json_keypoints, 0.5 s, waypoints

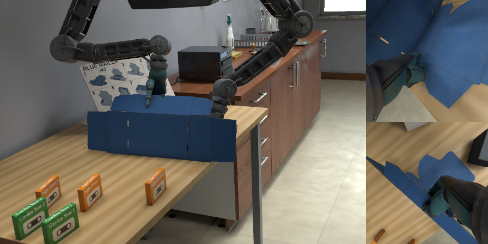R 193 -61 171, 81 0 -59, -58 -13 -80, 0, tips 16 34 122, 21 47 125, 4 46 124, -12 42 118. L 149 143 0, -11 12 -99, -78 61 16, 0, tips 26 -84 87, 29 -145 95, 5 -40 64, -10 -37 58. Base. Camera 1730 561 644, -90 -29 -31, -29 96 -7
{"right": {"points": [95.4, -61.5, 241.1, 198.5, -60.2, 178.8, 186.9, -62.8, 162.8], "thumb": [15.7, 34.4, 121.9], "index": [21.2, 47.2, 124.6], "middle": [4.0, 46.1, 123.8], "ring": [-11.6, 41.9, 117.7]}, "left": {"points": [162.7, 129.1, 118.6, 141.7, 149.4, 1.8, 157.2, 137.2, -1.4], "thumb": [26.0, -83.8, 87.2], "index": [28.6, -144.8, 95.0], "middle": [5.1, -39.9, 63.5], "ring": [-10.2, -37.2, 58.4]}, "base": [0.0, 0.0, 0.000]}

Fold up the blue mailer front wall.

{"right": {"points": [71.5, -61.9, 225.4, 180.3, -58.9, 174.0, 170.4, -61.4, 156.8], "thumb": [14.8, 61.3, 109.4], "index": [17.8, 25.5, 112.4], "middle": [4.3, 42.2, 121.3], "ring": [-9.0, 33.6, 111.7]}, "left": {"points": [165.9, 126.4, 112.6, 141.1, 151.2, -2.6, 156.5, 139.2, -6.7], "thumb": [25.8, -83.9, 88.5], "index": [19.9, -138.1, 102.8], "middle": [5.1, -39.5, 64.0], "ring": [-10.3, -36.7, 58.8]}, "base": [0.0, 0.0, -0.001]}
